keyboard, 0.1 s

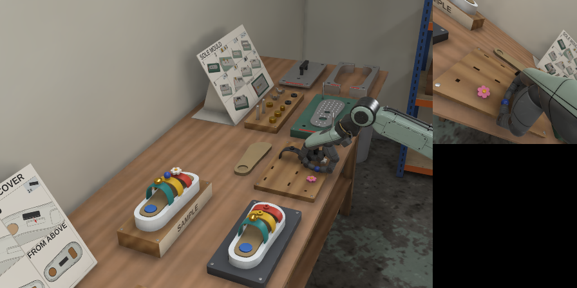R 285 866 1342, 0 100 0, -83 0 56, 5, tips 22 38 128, 24 71 130, 8 53 80, -14 49 71. Base. Camera 879, -2 49 87, 100 4 0

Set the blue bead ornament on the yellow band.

> r2 x5 thumb 1 3 -2 index 0 -1 0 middle 0 1 -2 ring 0 1 -1
